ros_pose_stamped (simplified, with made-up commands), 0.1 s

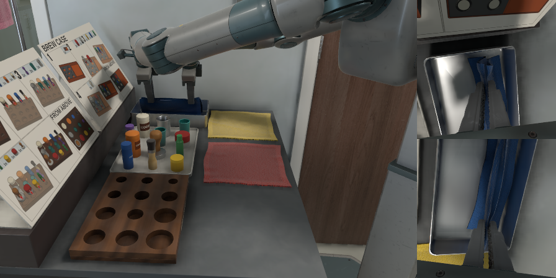R 711 121 84, 25 -23 -94, 71 -62 34, 7. L 821 238 84, 25 -24 -94, 71 -62 34, 8. Base. Camera -319 894 571, 68 -57 -46, -64 -77 1
right_pose: {position: {x: 0.7111, y: 0.1207, z: 0.0841}, orientation: {x: 0.896, y: 0.408, z: 0.067, w: 0.160}}
right_gripper: {position: 0.0072}
left_pose: {position: {x: 0.8213, y: 0.2376, z: 0.0835}, orientation: {x: 0.897, y: 0.407, z: 0.066, w: 0.162}}
left_gripper: {position: 0.0079}
base: {forward: 0.0000, left: 0.0000, turn_left: 0.000}

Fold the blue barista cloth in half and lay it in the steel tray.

right_pose: {position: {x: 0.7097, y: 0.1224, z: 0.0830}, orientation: {x: 0.896, y: 0.408, z: 0.067, w: 0.160}}
right_gripper: {position: 0.0074}
left_pose: {position: {x: 0.8204, y: 0.2386, z: 0.0825}, orientation: {x: 0.897, y: 0.406, z: 0.065, w: 0.162}}
left_gripper: {position: 0.0077}
base: {forward: -0.0001, left: 0.0000, turn_left: 0.000}
